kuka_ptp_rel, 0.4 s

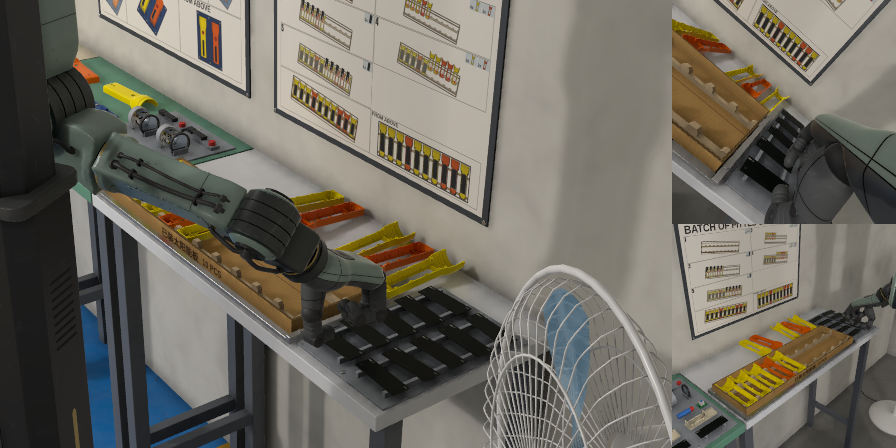R joints 99 -7 90 41 -70 -80, 164 -375 36, 7 -7 -100, 87 -48 9, 16, tips 22 31 129, 23 79 130, 8 53 89, -13 48 79. Torso joints 829. Base. Camera -1048 -807 870, 83 31 -46, 36 -93 2

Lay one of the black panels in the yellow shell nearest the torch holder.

PTP_REL {A1 -0.19, A2 0.40, A3 -1.66, A4 0.16, A5 1.04, A6 -0.66}
GRIP(15.5)
SET_thumb({thumb_x 0.1, thumb_y 0.9, thumb_z -0.8})
SET_index({index_x 0.1, index_y 1.6, index_z -0.5})
SET_middle({middle_x 0.7, middle_y 0.6, middle_z 1.1})
